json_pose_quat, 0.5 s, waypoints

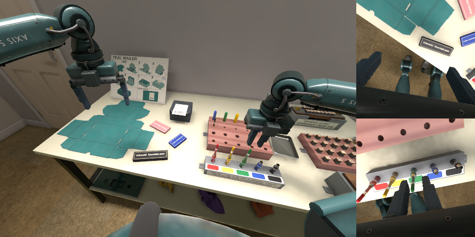R 355 -330 160, 1 0 -100, -39 -92 0, 23. L 506 139 281, 0 0 -100, 0 -100 0, 110. Base. Camera 113 -16 512, 76 -14 -64, -19 -98 0
{"right": {"position": [0.355, -0.330, 0.160], "rotation": [0.001, -0.980, 0.199, -0.003], "gripper": 0.023}, "left": {"position": [0.506, 0.139, 0.281], "rotation": [0.000, 1.000, 0.000, 0.001], "gripper": 0.110}, "base": [0.000, 0.000, 0.000]}

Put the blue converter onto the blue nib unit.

{"right": {"position": [0.477, -0.481, 0.123], "rotation": [-0.001, -0.980, 0.200, -0.001]}}
